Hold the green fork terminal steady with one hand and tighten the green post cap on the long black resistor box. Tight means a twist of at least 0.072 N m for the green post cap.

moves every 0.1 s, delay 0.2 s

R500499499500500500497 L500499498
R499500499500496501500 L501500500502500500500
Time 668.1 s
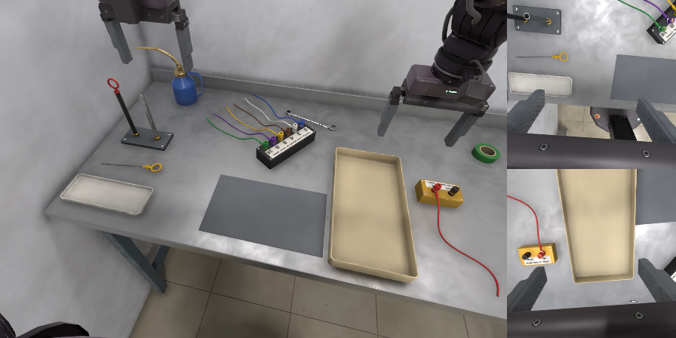C551 R572590344500600500403500523110e594515272 L453565365500600500597500478110e424498294

R497501501501491502490e495495500 L502500504505499499494
R494502503502484503500e492489498 L505500507508498498500
R490502504503476504493e493491499 L507500511511497497494
R489503505504470505500e496497501 L509500515515497497500
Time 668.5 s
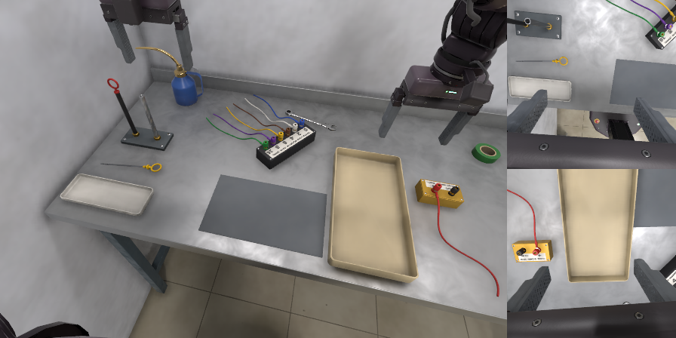C551 R571591345497600501400497509100e592512271 L454566367501600506598500479104e421498293

R489504507504468506492e497501503 L511500519518496496493
R489504507504467506500e496503505 L513499521520496495500
R488504507505466506493e498507507 L514499522522496494493e475520504
R488504507506467506500e501510507 L514499522522496494500e475527509
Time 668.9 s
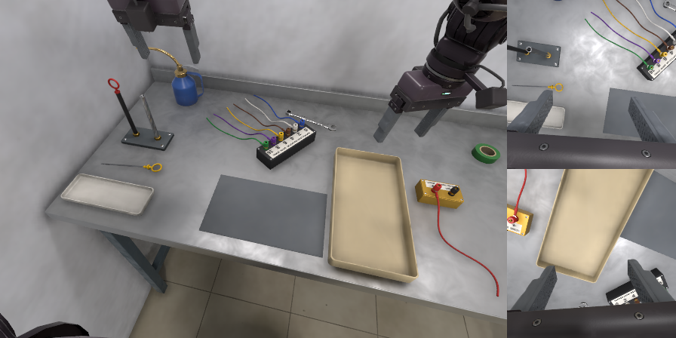C551 R566592348488599503408490462085e591512271 L459566376506595532599499485091e411502292

R488504507508467506492e503511506 L513499522522496494492e480527510
R488504507509467506500e503510506 L514499522522496493500e485524508
R489504507509467506492 L516498522521496492491e488524509
R489504507510468505500 L516499522521496492500e492522510
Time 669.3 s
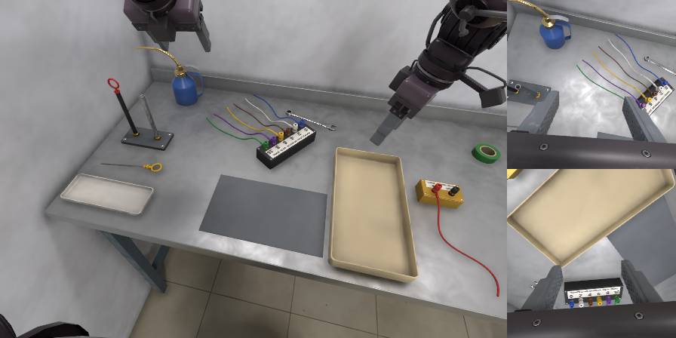C551 R561594352477597504440489421070e593515273 L465566386511578561599494490076e401513295

R488504506510468505493e499508507 L516500522521497491488
R488504506511468505500e500510507 L518501522521497490500e497520510
R489504507513469505492 L519504522520497490485e499525514
R489503507514469505500 L521508521518497489500
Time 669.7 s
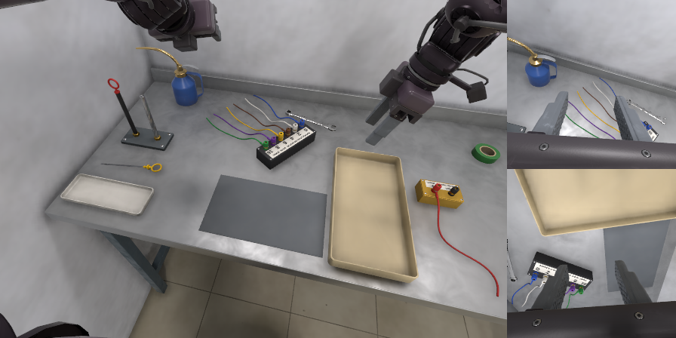C551 R555596355467594505486500401055e593518275 L472566397516554583598483492055e398521298

R488503507515469505493 L523512519514498488484e507524517
R488503507515469505500 L523517515507498487500e511524518
R489503507515469505494e498511507 L522523511500498488490e516517517
R489503506516470504500 L522526505493499490500
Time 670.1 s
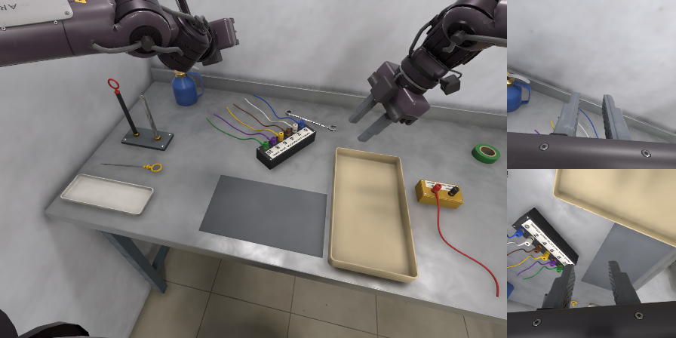C551 R550598359457590507532522408040e593519275 L481571405519534592594467492025e400532305

R489504506518471504494 L520529499486498491500e518516516
R488503506519472504500 L516529494481498493500e516521515
R488503506519472505495 L512529491478498494500e517520514
R488503507520472505500e499514508 L510526490478497496500e520519514
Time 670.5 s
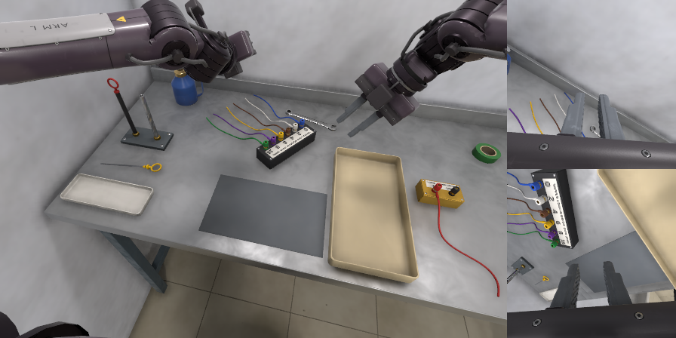C551 R545600362448585508565546439028e593522277 L490584406522548585589454503016e407538311

R489503507520472504500e498514509 L509525489478497497500e523517513
R492502505515480503500 L507518491484498498500e518516510
R496500501507492501500 L503507495493499499500e510522507
Le505526505
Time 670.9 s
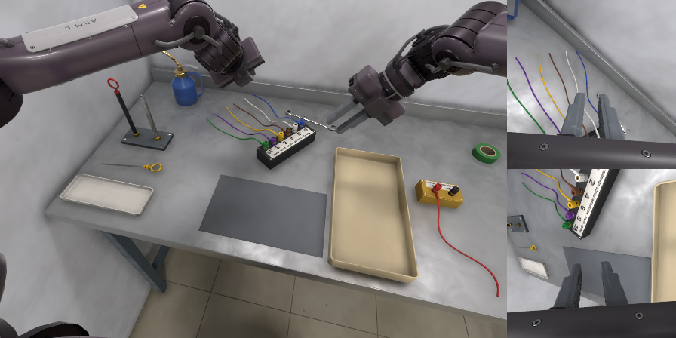C551 R540602365440579509577561483023e593526278 L493595402522570568586453521016e414546315

R499498498500500500500 Le504525503
Le506528502
Le508528501
Le510526501
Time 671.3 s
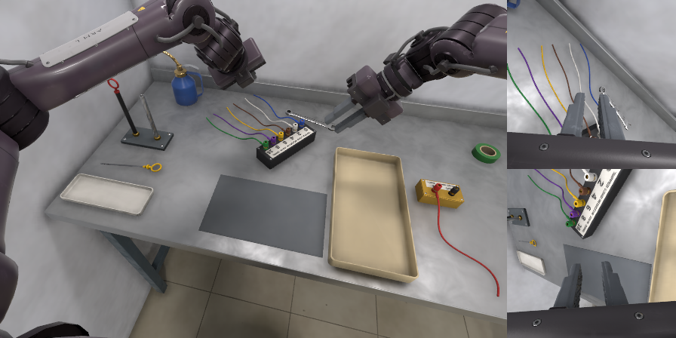C551 R540601366440579509578561484023e593526279 L494594402522571567586453521016e415557317

Le511526500
L500499498500500500500e513528499
Le515525499
Le515526498
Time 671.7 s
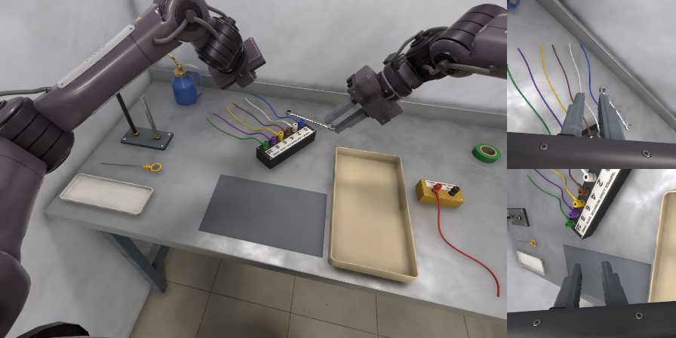C551 R540601366440579509578561484023e593526279 L494595402522571567586453521016e419569316

Le517525497
Le519524496
Le520525495
Le521523495
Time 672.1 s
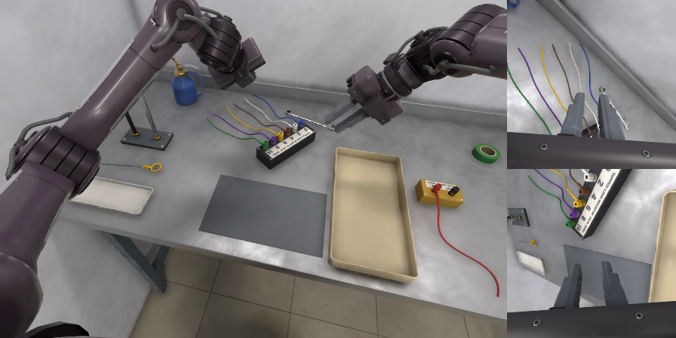C551 R540602366440579509578561484023e593526279 L493595402522571567586453521016e425580314

Le521521494
Le522519493
Le522519492
Le522518491
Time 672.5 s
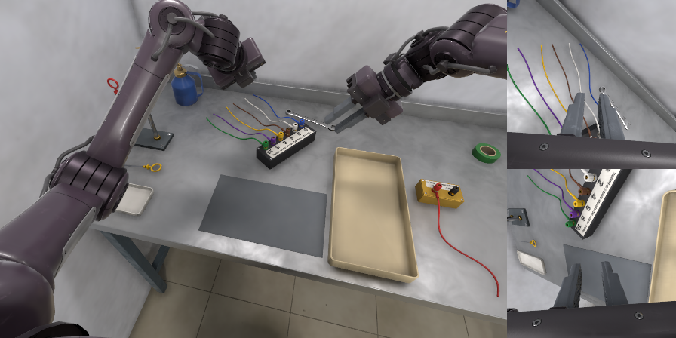C551 R540601366440579509578561484023e593526279 L493595402522571567586453521016e434590312

Le521516491
Le519514491
Le517513490
R500499498 Le514511490
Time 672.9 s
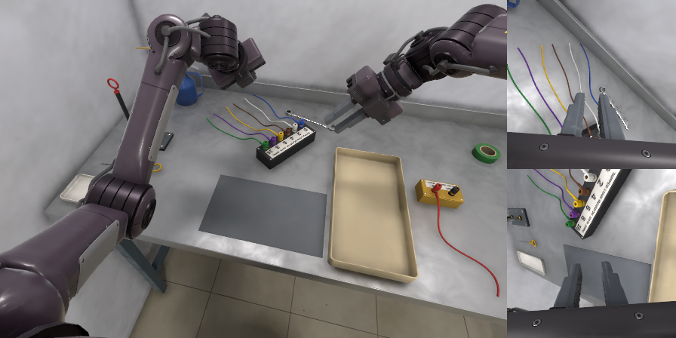C551 R540601366440579509578561484023e593526279 L493595402522571567586453521016e444598307

Le511510491
Le509509492
Le507507492
Le506506493
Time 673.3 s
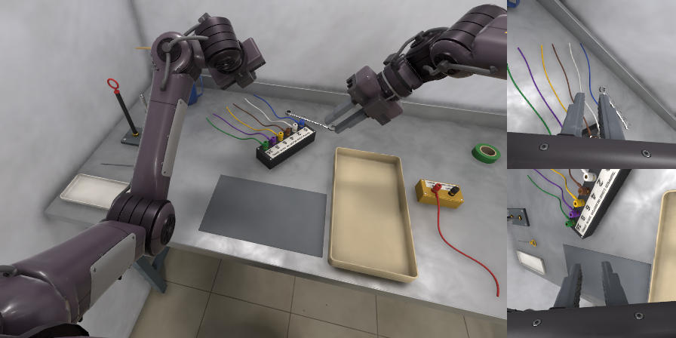C551 R540601365440579509578561484023e593526279 L494595402522571567586453521016e451603302

R496500502507492501500 L501506495494499500500
R491502505517481503500 L504516490484497499500
R489503507522476503500 L506520488479496499500
R489504507523475503500 L507521486478496499500
